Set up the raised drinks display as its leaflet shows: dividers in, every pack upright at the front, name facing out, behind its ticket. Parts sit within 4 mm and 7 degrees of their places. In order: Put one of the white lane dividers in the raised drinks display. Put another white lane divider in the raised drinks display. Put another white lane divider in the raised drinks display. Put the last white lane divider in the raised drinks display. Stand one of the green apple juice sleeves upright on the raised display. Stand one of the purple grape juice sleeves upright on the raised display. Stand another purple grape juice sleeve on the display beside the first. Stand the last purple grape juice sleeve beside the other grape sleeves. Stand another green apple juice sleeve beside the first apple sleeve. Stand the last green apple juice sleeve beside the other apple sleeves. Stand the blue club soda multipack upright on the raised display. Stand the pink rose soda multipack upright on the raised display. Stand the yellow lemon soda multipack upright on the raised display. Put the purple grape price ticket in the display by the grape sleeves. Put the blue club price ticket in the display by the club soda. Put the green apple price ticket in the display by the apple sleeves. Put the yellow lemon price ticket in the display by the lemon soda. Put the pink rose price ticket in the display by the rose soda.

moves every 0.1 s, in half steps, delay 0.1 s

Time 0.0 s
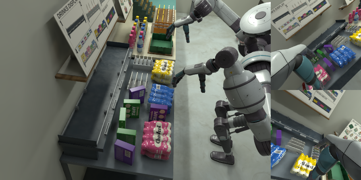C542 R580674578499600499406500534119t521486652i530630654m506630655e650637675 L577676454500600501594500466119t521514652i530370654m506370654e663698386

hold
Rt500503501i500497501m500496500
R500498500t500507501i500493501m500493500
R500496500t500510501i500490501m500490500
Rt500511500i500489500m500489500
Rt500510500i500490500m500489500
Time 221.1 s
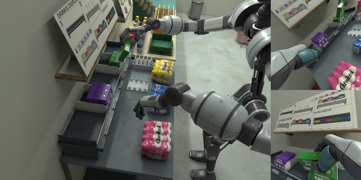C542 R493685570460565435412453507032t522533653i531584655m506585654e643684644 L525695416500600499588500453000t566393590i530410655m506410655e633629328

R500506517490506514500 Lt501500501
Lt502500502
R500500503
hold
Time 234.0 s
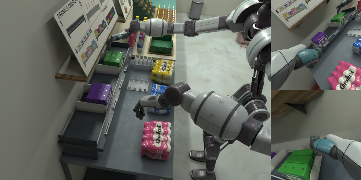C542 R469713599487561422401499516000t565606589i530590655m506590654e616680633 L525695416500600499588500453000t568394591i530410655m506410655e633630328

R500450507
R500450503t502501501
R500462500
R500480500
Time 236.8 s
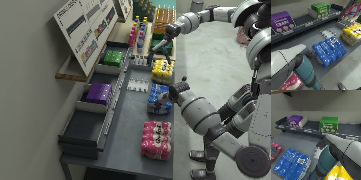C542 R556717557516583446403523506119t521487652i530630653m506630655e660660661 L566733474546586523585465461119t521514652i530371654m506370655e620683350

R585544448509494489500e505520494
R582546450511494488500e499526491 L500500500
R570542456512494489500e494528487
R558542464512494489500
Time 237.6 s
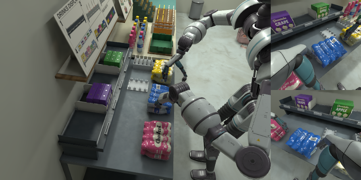C542 R581732542529586458406534503119t521487652i530630653m506630655e660669657 L566733474546586523585465461119t521514652i530371654m506370655e621683350

R500502500502500499500
hold
R500500500
hold
hold
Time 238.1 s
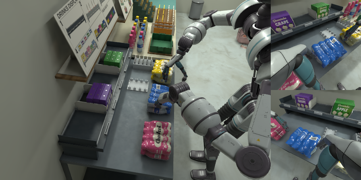C542 R581732542530586459406534504119t521487652i530630653m506630655e659669657 L566733474546586523585465461119t521514652i530371654m506370655e621683350

Ri499500500m500492500
Ri496500500m500468494
Ri493500499m501438471
Ri493500499m502435445
Rm502459451
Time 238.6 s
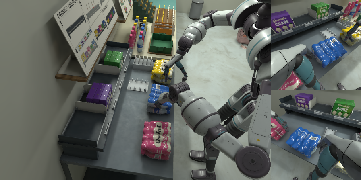C542 R581732542530586459406534504092t521487652i524629653m507569627e659669657 L566733474546586523585465461119t521514652i530371654m506370655e621683350

Ri498500500
Rm501497491
Rm500499493
hold
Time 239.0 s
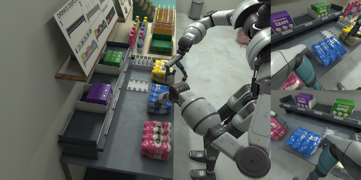C542 R581732542530586459406534504085t521487652i522630653m508555597e659669657 L566733474546586523585465461119t521514652i530371654m506370655e621683350

Rm500500496
Li499500500m500508500
Li496500499m500532494
Li493500499m501562471
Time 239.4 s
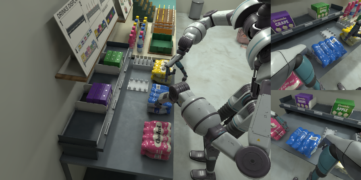C542 R581732542530586459406534504085t521487652i522629653m508555593e659669657 L566733474546586523585465461117t521514652i529371654m506381654e621683350

Li493499499m503565445
Lm503541451
Lm502515471
Lm500503491
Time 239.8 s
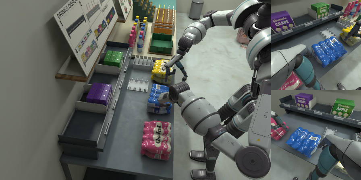C542 R581732542530586459406534504085t521487652i522629653m508555593e659669657 L566733474546586523585465461086t522514651i522371653m508445600e621683350

Lm500501493
hold
hold
hold
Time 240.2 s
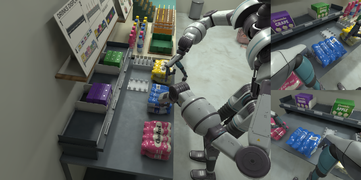C542 R581732542530586459406534504085t521487652i522629653m508555593e659669657 L566733474546586523585465461085t522514652i522370653m508446593e621683350

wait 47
R496516505500498500500 L502516503
R492536510 L503534508500498500500
R496554508500498500500 L503552508
R498564504 L501560504
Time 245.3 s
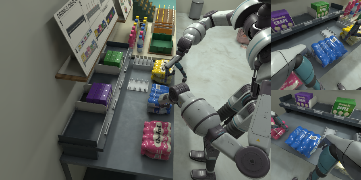C542 R580737544530586459406534503085t521487652i522629653m508555593e660671656 L566738475546586524586465462085t522514652i522370653m508446593e622686352

R500570500 L501568502
R500568497 L500566500
R501558492 L503556505e509516509
R501546487 L505542514
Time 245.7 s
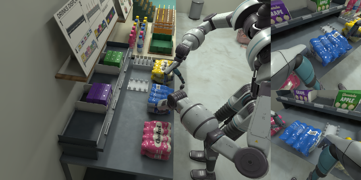C542 R580751543531586459406534502085t521487652i522629653m508555593e661677653 L566752476546586524585465462085t522514652i522370653m508446593e624690354

R498526477 L507522524
R494508467e481524484 L512508531
R495498465 L514500534
R497496461i504502500 L515498536
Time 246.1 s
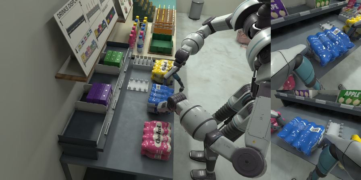C542 R579756539530586460406534504084t521487652i517627653m508555593e659682650 L567756479544586524587465464085t522514652i517371652m508446593e624694357

R499484460i505503500 L513486530i506499500
R496470456i506503500 L509470520i507499501
R491456452i508502500 L505458511i508500501
R491450452i509501501 L503450505i509503503
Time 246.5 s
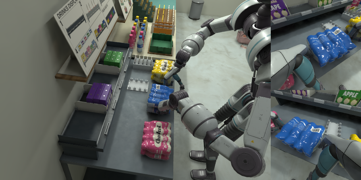C542 R579754537529587460407536511085t521487652i517630652m508555593e656685648 L567753480544587523588464470087t522514652i517366650m508446593e624694357

R491454452i510500501 L504454502i510506503
R488456452i510500501 L500456503i511507504
R477456457i511499502 L491460509i512506504
R472462463i512496503 L484464519i512502502
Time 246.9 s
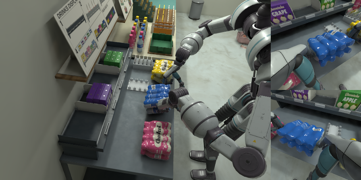C542 R576746532529587460408537512087t521487652i517633650m508555593e651686646 L565745475544587523588463470084t521514652i517373653m508446593e622689354

R466466472i513495504 L479468529i513501502
R466472475i514493504 L476472536i514501502
R463476475i515493504e471490496 L476476539i515501502
R463480475i516493504e469492495 L474482540i516501502
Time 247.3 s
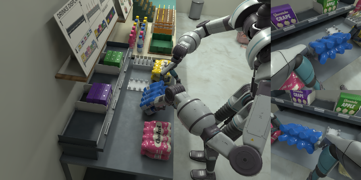C542 R569741532529587461408536513087t521487652i517633651m508555593e645685645 L558741476544587522588463471084t521514652i517372653m508446593e617689357

R460486474i516493504 L473488541i517500502
R461494476i517492504 L473494541
R461498476i518492504 L474500543i518498501
R464502476i519491505 L475504542i519500501
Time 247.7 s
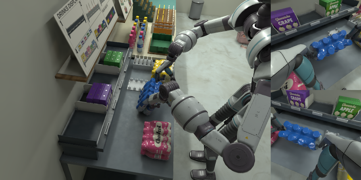C542 R560739534528588461407535513087t521487652i517633650m508555593e641685643 L549739478543587523589464472085t521514652i517371652m508446593e612691361

R468504476i519489505 L480506541i520501502
R473502475i520487505 L485504537i522506504
R484502477i521491504 L493502529i522504503
R493500483i521493503 L499502520i523503503
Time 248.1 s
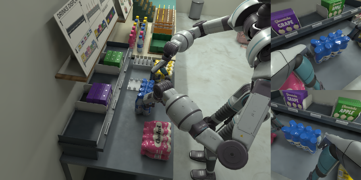C542 R553741536527588461407535513083t521487652i518625653m508555593e638685642 L542740479542588523589464473085t522514652i517370652m508446593e609693365

R499500496i521494503 L500500507
R503498508i522493503 L499500496i524502502
R506496515 L497498485i523501501
R508494521i515493502 L497496478i518500500
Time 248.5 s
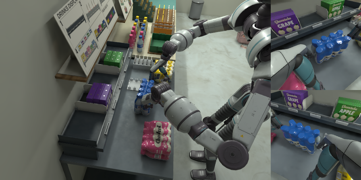C542 R553741540529587460407535509081t521486652i528622655m508555593e641683645 L540741476543587523588464469084t522514652i526373654m508446593e610691362

R509494528i511493501e522470524 L496494473
R510498532i506496501e523470526 L497494471i508499499
R506500523i496504500 L497498478i501500500
Ri487513497 Li488498500
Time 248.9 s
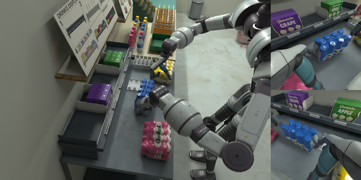C542 R555740546530586460406534504078t521486651i540615657m508555593e645678649 L539740470545586524586465463084t522514652i541373654m508446593e612688358

R498498501i486513496 Li483498499
Ri490509497 Li485499499
Ri492504498
Li496497498
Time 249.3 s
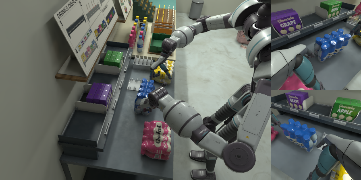C542 R555740546530586459406534502085t521486651i526629653m508555593e645678649 L539740470545586524586465462084t522514652i524374654m508446593e612688358

L500498500
hold
hold
hold
hold
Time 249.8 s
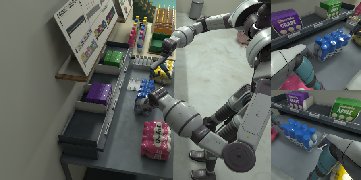C542 R555740546530586459406534502085t521487652i521629653m508555593e645678649 L539740470545586524586465462083t522514651i522375654m508446593e612687358

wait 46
R489504498503502505500 L490504507502498506500
R478508496505506511500 L480510514501494512500
R468512493509510516500 L472514519500492517500
R463514492511512519500 L464516522499492523500
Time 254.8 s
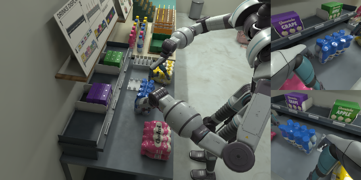C542 R550742545523589461404527507085t521487652i521629653m508555593e644680647 L535742472538589525589472465083t522514651i522375654m508446593e612690360

R459516490512512524500 L459518526499490527500
R456518489512514524500 L461520527499488527500
R454516490512514524500 L461520527499490527500
R456516486513514522500 L462518529499490527500e506532525
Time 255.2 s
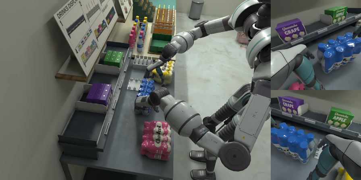C542 R540745544505594467402511518085t521487652i521629653m508555593e643688642 L526746478519594527595489471083t522514651i522375654m508446593e613696365

R460514477512512521500 L472516537500492522500
R467510467509508516500 L484512543500494517500
R478504464504504509500e477526467 L495506542500496510500
R488502465e479516473 L504502537
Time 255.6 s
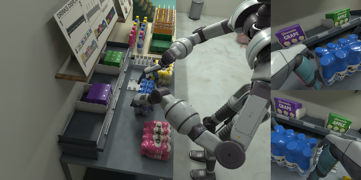C542 R532748538493596473403499524085t521487652i521629653m508555593e639696634 L521749486507596528597500476083t522514651i522375654m508446593e613703372

R494500477 L505500521
hold
hold
hold
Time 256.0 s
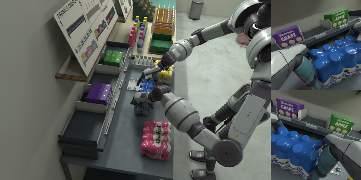C542 R532748535492596473403499524085t521487652i521629653m508555593e637697632 L522749489506596528597501476083t522514651i522375654m508446593e612704374

hold
hold
hold
R498500501
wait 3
Rt500502501i500498501 Lt500498501i500501500
Rt500510502i500489502 Lt500490502i500504500
Lt500489502i500504500
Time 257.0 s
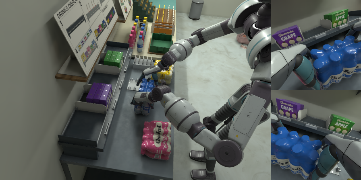C542 R532748535492596473403499524084t521487652i521629653m508555593e637697632 L522749489506596528597501476081t522513652i522378655m508446593e613704374

Lt500492501
Rt500502500i500495500 Lt500496500i500494499
Rt500499500i500495500 Lt500501500
R500500500 Lt500486502i500510502m500500498
